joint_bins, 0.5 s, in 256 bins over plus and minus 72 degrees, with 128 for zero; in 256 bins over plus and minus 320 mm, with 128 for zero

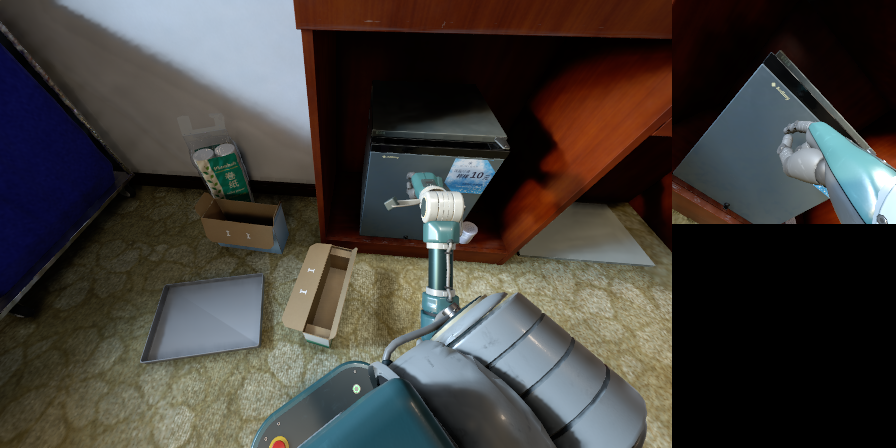R joints -2 12 42 119 8 -65 -1, 422 -513 488, 25 -30 -92, 76 -53 38, 0, tips 33 78 94, 29 113 120, 5 40 64, -10 38 59, -22 38 55. Torso joints 295. Base. Head -32 52. Camera 114 -43 1009, 52 -32 -79, -53 -85 0

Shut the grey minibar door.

138 128 87 106 92 106 142 0 128 128 128 128 128 128 128 128 128 128 128 128 128 128 128 128 128 128 128 128 128
